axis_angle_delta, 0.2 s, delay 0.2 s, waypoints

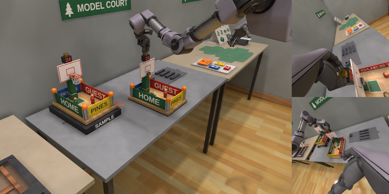R 349 -212 410, -57 67 -48, 82 38 -43, 96, tips 15 -12 123, 26 105 124, 5 106 125, -16 106 122, -40 102 103. L 661 250 316, 0 0 -100, -64 77 0, 26, tips 15 -25 124, 22 -66 125, 5 -66 125, -12 -43 56, -28 -40 50. Base. Camera -505 947 753, 75 -45 -49, -51 -86 1

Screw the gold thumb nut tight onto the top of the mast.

right position: 0.0 0.0 0.0; rotation: -0.46 -0.58 0.67 0.3; thumb: 0.0 0.0 0.0; index: 0.0 0.0 0.0; ring: 0.0 0.0 0.0
left position: -0.1 -0.1 -0.1; rotation: 0.00 0.00 1.00 43.7; gripper: 3.4; thumb: 0.0 0.3 0.0; index: 0.1 -0.6 0.0; middle: 0.0 -0.5 0.0; ring: 0.0 0.3 1.0; little: 0.1 0.2 0.8
base: 0.0 0.1 0.0
